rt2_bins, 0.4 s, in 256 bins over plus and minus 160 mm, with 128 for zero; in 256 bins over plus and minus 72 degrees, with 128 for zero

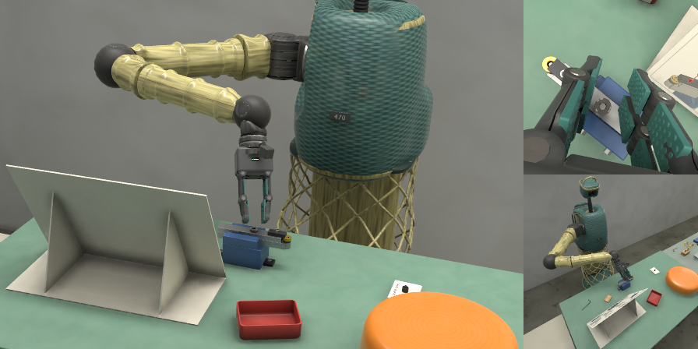R 783 -43 123, 52 25 -82, 45 -89 1, 30. Camera 2304 462 902, -87 -28 -39, -33 94 4

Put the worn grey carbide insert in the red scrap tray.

0 127 127 116 128 128 128 187
